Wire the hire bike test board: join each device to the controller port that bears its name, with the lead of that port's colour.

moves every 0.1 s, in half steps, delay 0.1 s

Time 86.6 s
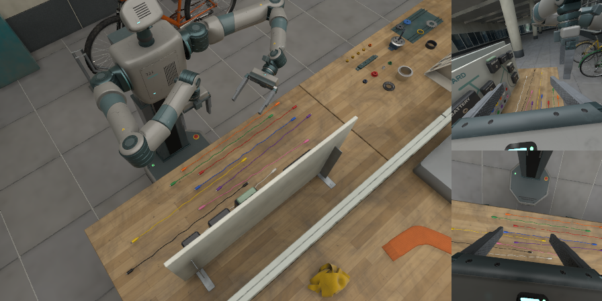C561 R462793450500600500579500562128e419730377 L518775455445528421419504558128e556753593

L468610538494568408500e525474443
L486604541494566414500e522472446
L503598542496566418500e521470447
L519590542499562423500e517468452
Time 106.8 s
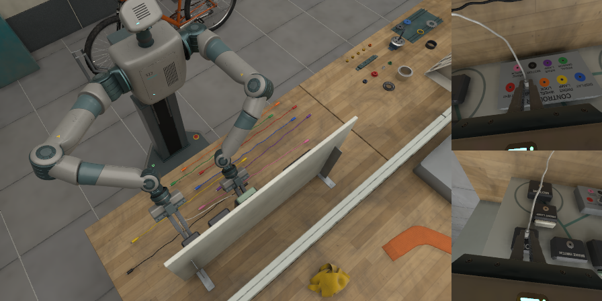C561 R460792317544570444579500562012e348725366 L521845364544570443580499560012e531747460

hold
L500496503
R502498504
R491488516 L490486515
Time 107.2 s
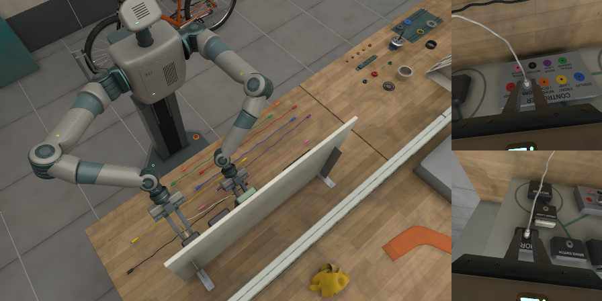C561 R460792317544570444579500562026e348725366 L521844365544570443580499560026e530746460

R479470534502502501500 L476468535502500501500
R456446557500508500500 L457446560502494501500
R438432579500514500500 L443432583500484500500
R430438592499524502500e468464520 L443432601500474500500
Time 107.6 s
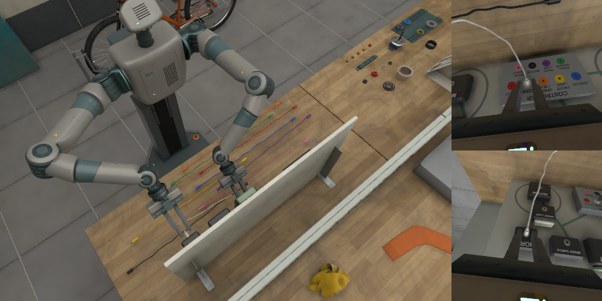C561 R457789320543571444580500561026e345723367 L518841368544570444579499561026e531743461

R430454598500534503500e493460515 L452442612500464500500
R451488595500542503500e534464503 L489466614500456500500
R476522587502548501500e579474491 L532486611500450500500
R501554579500550500500e621488482 L574508607501448498500
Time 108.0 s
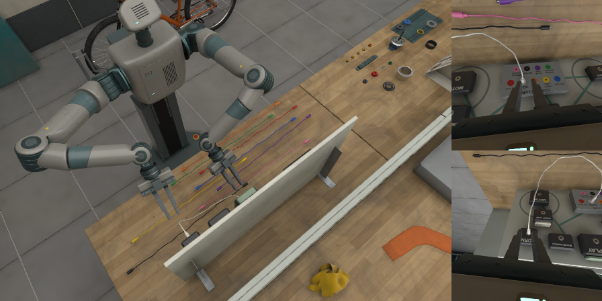C561 R446781335534570438588500548026e341717370 L510832384552570451568500573026e530736461

R519576574499550502500e652502479 L599520603501448498500
R527588570499550502500e670516482 L612528603500448500500
R531592568499550502500 L616528601500448500500
R531594568500550500500 L616528601500448500500
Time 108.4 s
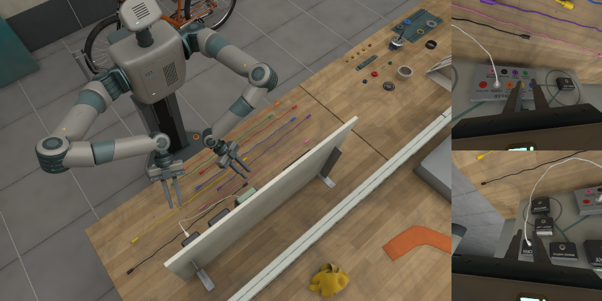C561 R448791346515571431598501522026e362716367 L523834400563570468546500589026e536738465

R531596568500550500500 L615530600500448500500
R533596570500550500500 L615530600500448500500e547524553
R534596571500550500500 L615530600501448498500
R534596571500550500500e649568529 L615530600503448500500
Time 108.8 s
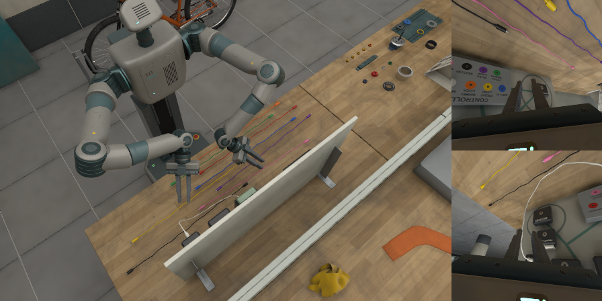C561 R453807357496571429600501494026e388724366 L542839416570571487519500598026e544742474

R534596571500550500500e648558542 L613530599500448500500
R533596573500550500500e639564547 L612530600500448500500
R533596573500550500500e620574547 L610530602500450500500
R533596573500550500500e618572556 L610528599500450500500
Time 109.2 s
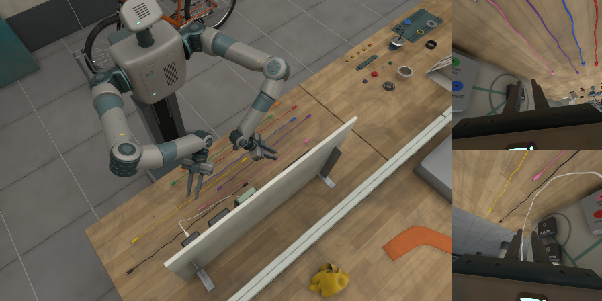C561 R459822367476571433594501467026e412734372 L560844431570571507490499600026e551746483

R533596573500548500500e605570558 L607530596500450500500e541548566
R533596573500548497500e597578559 L607530596500450500500e537558568
R531600571500548497500 L606532598500450500500
R532608558500548497500 L606538595501452498500
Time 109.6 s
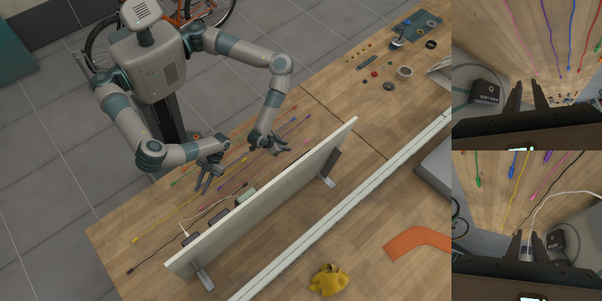C561 R464838379459570442582501443026e429746381 L578849446565571526463499593026e558752494

R525618542501544498500 L601548591501456498500
R514614512501532498500 L584562577500468497500
R503602481501520498500 L567570560498480499500
R494576466 L545564543
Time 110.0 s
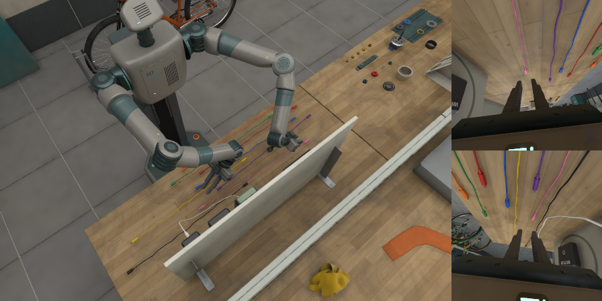C561 R469856386446570454565501424026e439763388 L595857461557571542441499581026e561759502

R492554467 L529550527
R492534475 L515532516
R495518485 L508518509
hold
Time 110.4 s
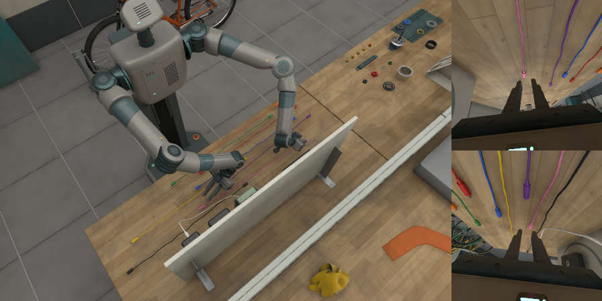C561 R468866381444571457562501421026e438771390 L601866466555571544438499579026e561765504

R498502496
hold
L497498500
hold
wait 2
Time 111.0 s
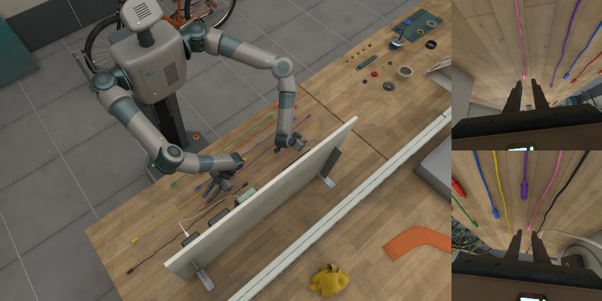C561 R468868380444571457562501422026e438771390 L602868467555571544438499579026e561766504

hold
R494498500 L494496498
hold
hold
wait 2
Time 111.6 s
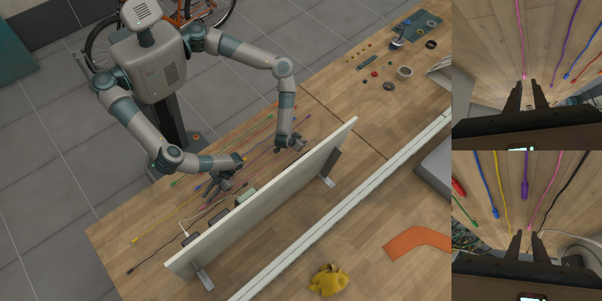C561 R468868380444571457562501422026e438771389 L601868467555571544438499579026e561766504

R491512489497504500500 L507510504501506498500
R484526479497508500500 L519524508501512498500e498526509
R478540471497510500500 L528538513501514498500e499542520
R475544468498510499500 L531544516500514500500
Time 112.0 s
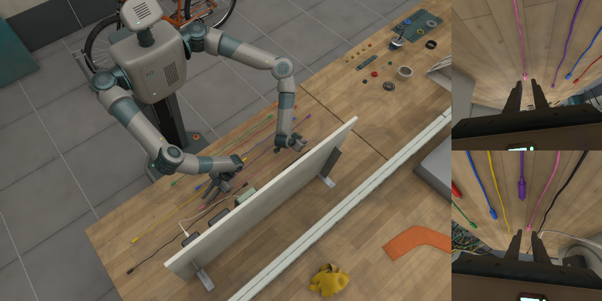C561 R467870378443570457560500420026e438773390 L603870467557571542441499581026e561767504

R475540474 L528540516498510499500
R477532481 L521532515
R482522490500502500500 L512518510
R488512492 L505512507
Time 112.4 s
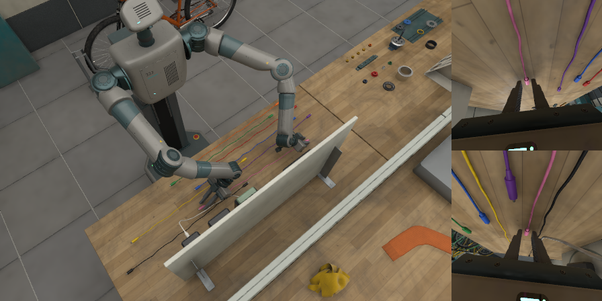C561 R464877374442570459557500418026e436777389 L608877469559570539445500584026e561773508

R491506495 L502504504
L502502501
hold
R497500500
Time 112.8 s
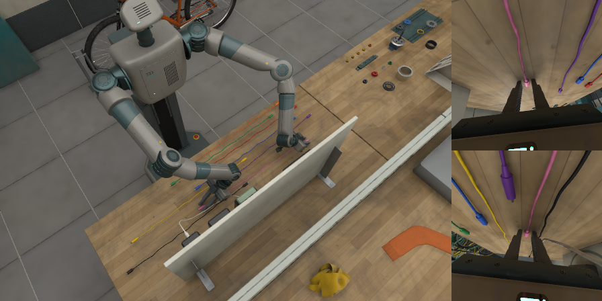C561 R463878373441570459557500418026e435779389 L609878470559570539445500584026e561774508

hold
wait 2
R497498500500500500474 L497496500500500500474
hold
hold
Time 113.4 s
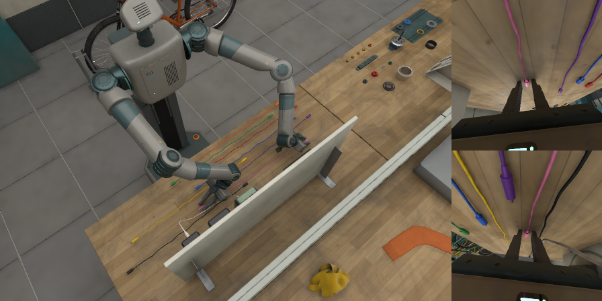C561 R463878373441570459557500418012e435779389 L609878470559570539445500584020e561774508

hold
R497486503 L494484500
R502462504498498499500 L490462499500502500500
R506434508500488497500 L477442499500504500500
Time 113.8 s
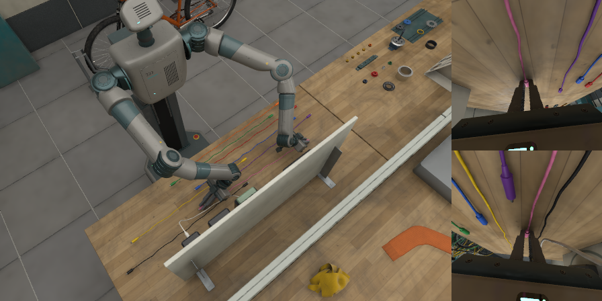C561 R463877373441570459557500418012e435779389 L609877470559571539446500584012e561774508

R514410512501476498500 L456430497500510500500
R517402517500462500500 L443434499500512500500
R520404520500456500500 L442446498501514498500
R522410521500452500500 L455462501501510498500
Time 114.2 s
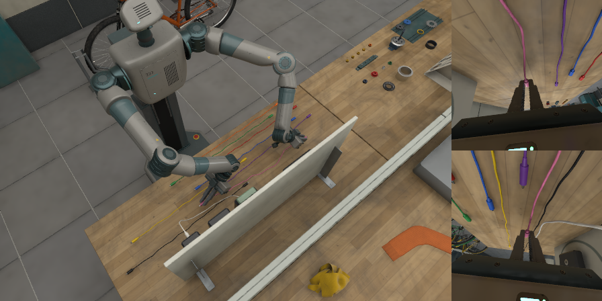C561 R465864375449571451568499427012e434768386 L602867469561571535450500587012e563767512

R523414519500452500500 L469478500
R523416519502450501500 L470480498502506501500
R520416517502450501500 L455474494502512501500
R515416513500450500500 L438466489500518500500
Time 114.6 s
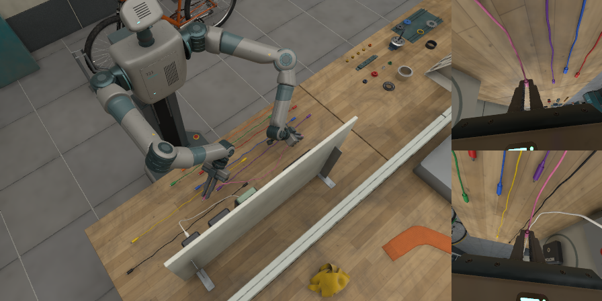C561 R469851378464571440585499448012e434755384 L597864469563570533454500589012e564764513

R512414508500452500500 L426462485500522500500
R507412498500452500500 L420462474500524500500
R500410487500452500500 L416464466500526500500
R496416480500454500500 L408466451500530500500
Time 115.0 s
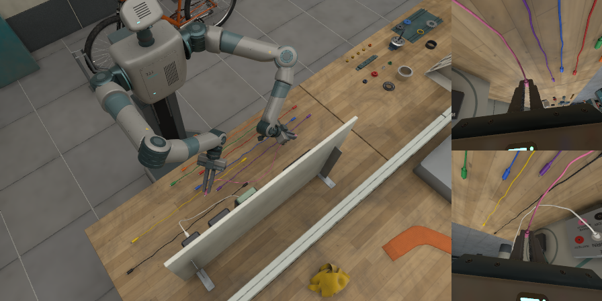C561 R472837379481571432596499473012e431742382 L586858466566571525465500594012e565760514

R491428479500462500500 L398464437500536500500
R490438481500468500500 L386462427500540500500e481478436
R491446482499474502500 L382462423500542500500
R491448482499474502500 L377462419500544500500
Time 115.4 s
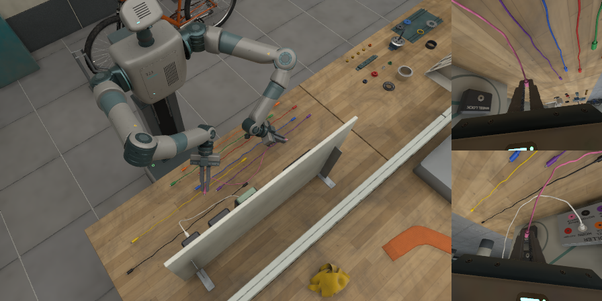C561 R471826376496571430600499494012e422730378 L570853456570571511484500599012e563758508

R491450482500476500500 L377462419500544500500
R490450481500476500500 L374462419502546501500
R491450482500474500500 L374462419500546500500
R490450484500474500500e441454489 L373462418500546500500
